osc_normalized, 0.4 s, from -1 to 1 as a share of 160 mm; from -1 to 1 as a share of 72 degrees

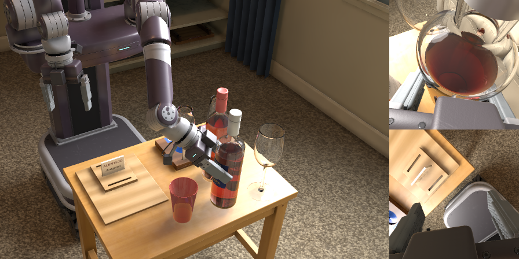R 328 -181 709, 18 1 -98, -60 -79 -11, 94. L 673 112 622, 50 60 -62, 76 -65 0, 74. Base. Camera 1357 -473 1416, -66 46 -60, 54 84 5

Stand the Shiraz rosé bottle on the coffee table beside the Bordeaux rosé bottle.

[0.000, 0.000, 0.000, 0.000, 0.000, 0.000, -1.00, -0.003, 0.003, -0.078, 0.000, -0.001, 0.003, -0.36, 0.000, 0.000, 0.000]
